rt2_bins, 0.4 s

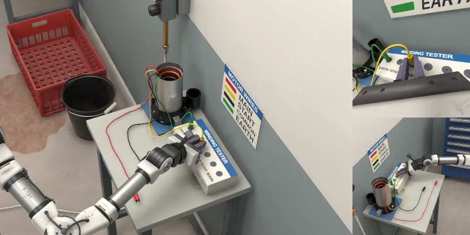R 897 45 86, 72 55 -42, 61 -80 -1, 14. Camera 549 -1136 1547, 15 66 -74, 98 -19 2

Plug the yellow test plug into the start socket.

0 128 129 121 126 129 127 254
